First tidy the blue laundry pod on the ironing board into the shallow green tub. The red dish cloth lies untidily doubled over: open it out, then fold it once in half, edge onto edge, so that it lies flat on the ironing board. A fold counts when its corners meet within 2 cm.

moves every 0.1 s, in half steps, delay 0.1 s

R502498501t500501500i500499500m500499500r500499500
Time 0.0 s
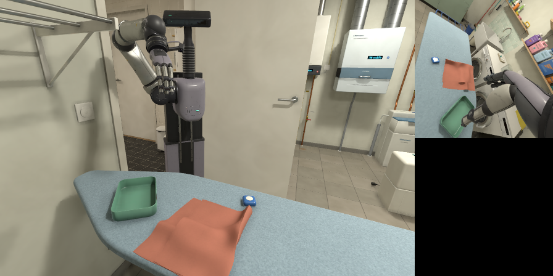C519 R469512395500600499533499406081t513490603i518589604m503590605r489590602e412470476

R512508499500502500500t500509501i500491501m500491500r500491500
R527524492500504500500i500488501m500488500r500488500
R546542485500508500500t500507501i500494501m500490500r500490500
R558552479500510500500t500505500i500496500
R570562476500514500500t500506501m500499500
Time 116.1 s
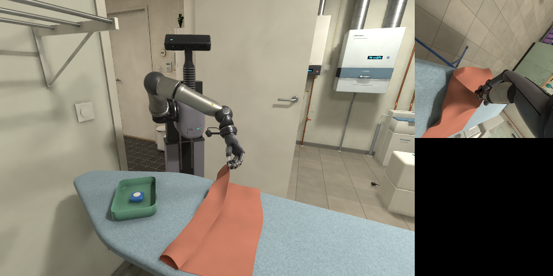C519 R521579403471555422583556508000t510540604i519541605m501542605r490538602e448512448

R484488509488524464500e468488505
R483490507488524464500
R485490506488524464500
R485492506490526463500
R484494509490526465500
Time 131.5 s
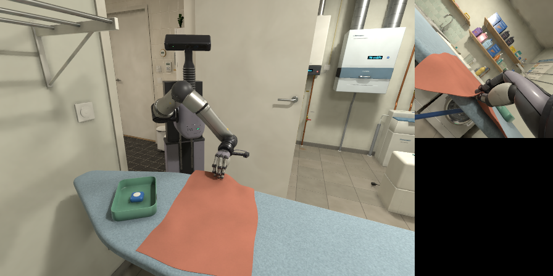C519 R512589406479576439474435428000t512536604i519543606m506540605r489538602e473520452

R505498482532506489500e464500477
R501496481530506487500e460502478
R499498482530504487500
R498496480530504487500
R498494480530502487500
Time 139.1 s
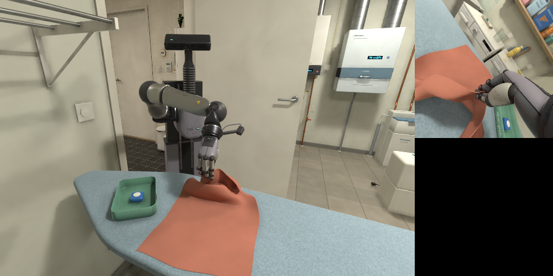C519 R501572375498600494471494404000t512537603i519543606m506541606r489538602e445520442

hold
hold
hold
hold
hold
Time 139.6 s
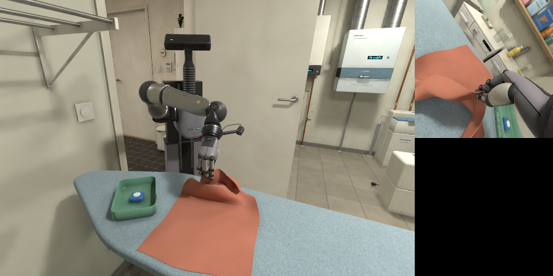C519 R501572375498600494471494404000t512537603i519543606m506541606r489538602e445520442

hold
hold
hold
R500500492500498500500
R500502479500496500500
R499504469
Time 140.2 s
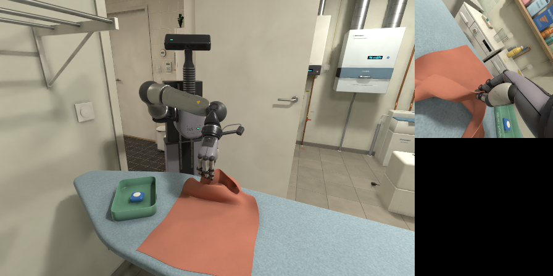C519 R501572375498600494472494404000t512537603i519543606m506541606r489538602e445520442

R498506465500496500500
R496506466500496500500
R496506466
R497508468498496501500
R497510468498496501500
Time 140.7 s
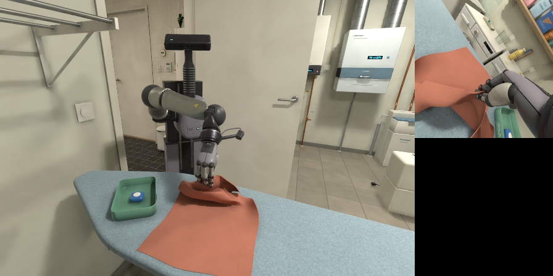C519 R500574367498600495474494404000t511537603i519543606m506541606r489538602e447523441

R497510468
R497510468499496498500
R497508468
R497510470500496500500
R497510470
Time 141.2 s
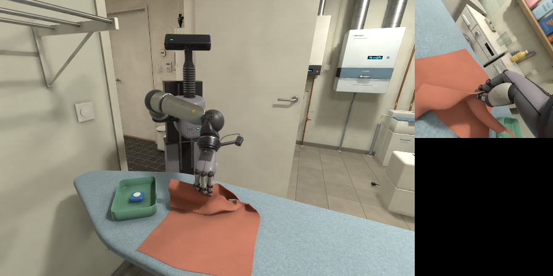C519 R499576360499600494477494403000t511537603i519543606m506542607r489538602e450528440

R497512470
R498508478
hold
hold
hold
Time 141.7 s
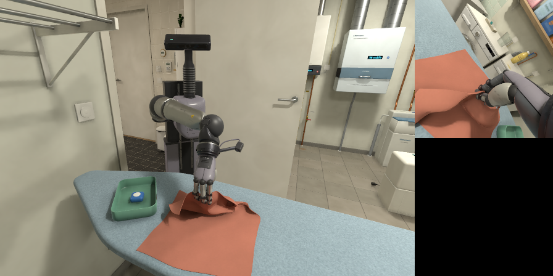C519 R499578355498600494478494403000t511537603i519543606m506542607r489538602e455533439

hold
hold
hold
hold
hold
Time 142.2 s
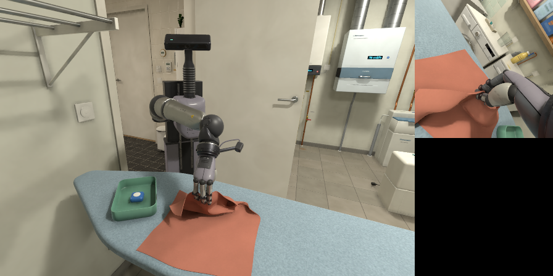C519 R499578355498600494478494403000t511537603i519543606m506542607r489538602e455533439

hold
hold
hold
hold
hold
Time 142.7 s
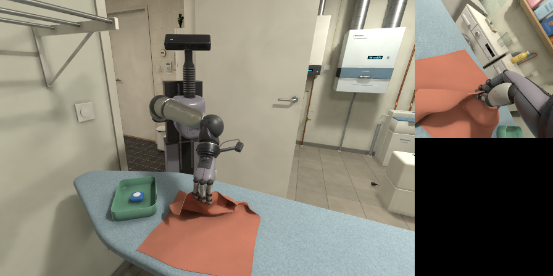C519 R499578355498600494478494403000t511537603i519543606m506542607r489538602e455533439

hold
hold
R497500490494496502500
R494500479490494501500
R492502471486494502500
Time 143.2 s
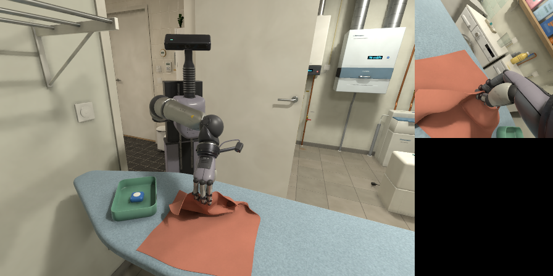C519 R498579354498600493479492403000t511537603i519543606m506542607r489538602e455533439

R489502470484494502500e496518493
R489502470484494502500e496518495
R489504468484494502500e498518494
R489504468482494503500
R491502469482496503500
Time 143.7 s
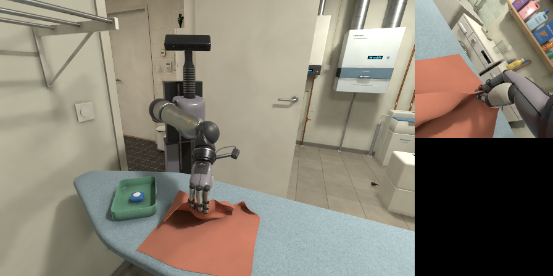C519 R496579346497598482483482403000t511537604i519543606m506542606r489538602e454536438

R492502471480496504500
R492502471480496504500
R491502469480494504500
R489502470480494502500
R490504472480496502500
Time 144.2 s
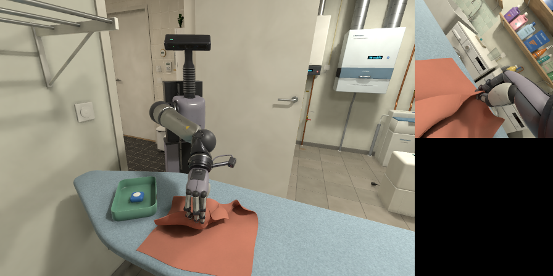C519 R494580339495595469487469406000t511537604i519543606m506542606r489538602e454538437

R490504474480496502500
R493502483484498502500
hold
hold
hold
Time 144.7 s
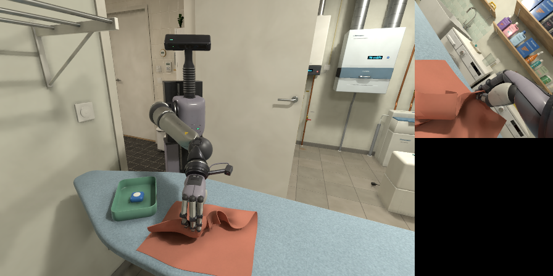C519 R492581334495591459489458410000t511537604i519543606m506542606r489538602e454540437

R501498502
hold
hold
hold
hold
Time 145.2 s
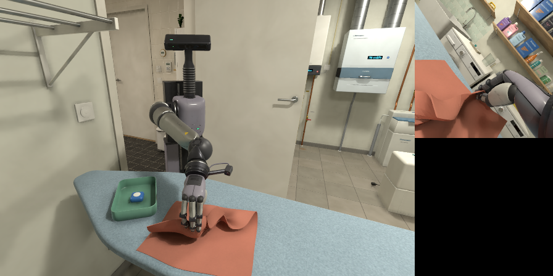C519 R492581334495591459489458410000t511537604i519543606m506542606r489538602e454540437

hold
hold
hold
hold
hold
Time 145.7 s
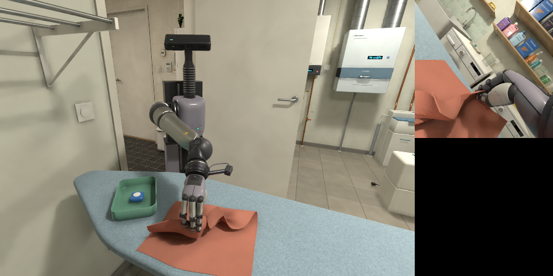C519 R492581334495591459489458410000t511537604i519543606m506542606r489538602e454540437

hold
Rt505528485i496480490r500501501
Rt504516492i498490495m498496497r499507502
Rt502495499i499508500m498511499r498516501
Rt501479501i500517500m499519500r500525501
Rt501477501i499517500m499516499r500516500
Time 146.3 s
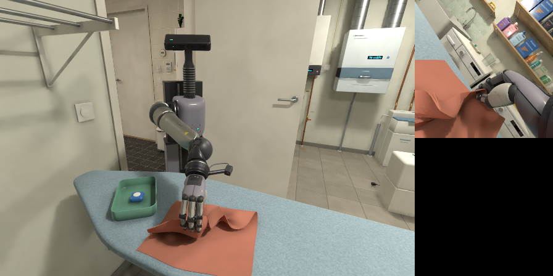C519 R492581334495591459489458410000t512536603i519545606m504546606r488545603e454540437

Rt500483501i499515500m499512500r502507499
Rt500494500i499507500r501503498
Rr501503499
hold
hold
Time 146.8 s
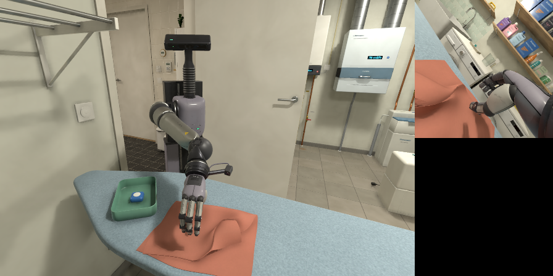C519 R492581334495591458489458410036t512515604i518563606m503564605r490564602e454540437

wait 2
R501494502
R501484502
R501470502
R501464504
R501462504
R501462504
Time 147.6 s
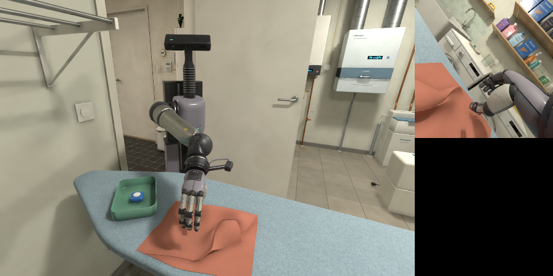C519 R492577334495591459489458410036t512515604i518563606m503564605r490564602e454539437

R502464506
R505464509502498499500
R506466513
R509466516502498499500
R514470519504496501500
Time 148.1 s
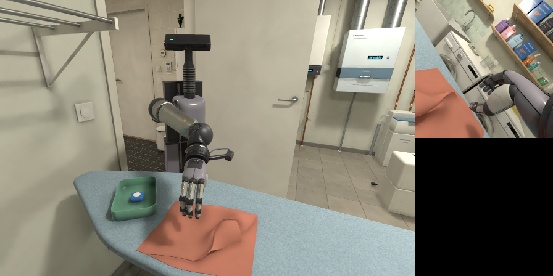C519 R493570336496591459490459409036t512515604i518563606m503564605r490564602e454535438

R517470522504496501500
R515474525504494501500
R512480519504496499500
hold
hold
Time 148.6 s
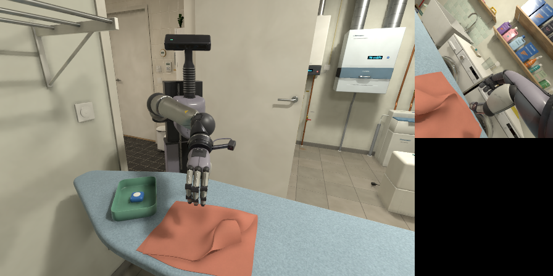C519 R496565339497592462493462408036t512515604i518563606m503564605r490564602e452531439

hold
R501498504
R501498504
R502498508502492501500t500492500i500508500m500508500r500509500
R504498515507480502500t500483500i500517500m500517500r500515500e470498496
R508498521511468503500t500478499i500520499m500521500r500521500
R507502525514462504500t500482499i500515499m500518500r500516500
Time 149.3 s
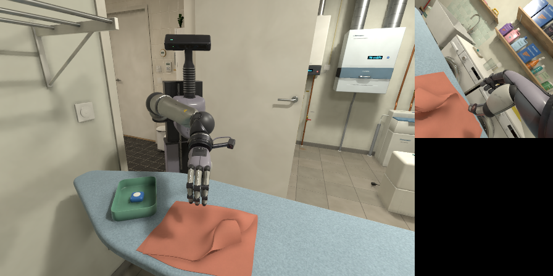C519 R496565340498593463497463407052t512508605i518572606m503572606r490572602e451530439

R509502524514460504500
R511506524512460507500i500504499r500505500
R513506523512460507500i500502499
R512510526510460507500
R510510526510460507500
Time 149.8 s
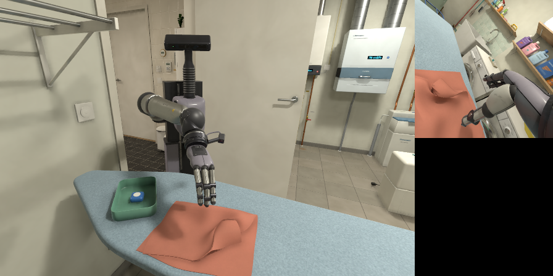C519 R499566345503596473524473407081t512490603i518587605m503589606r489590603e443530438

R510510526510460507500
R509510524509460508500
R511510524509462508500
R510512522507462509500
R509514523507462509500
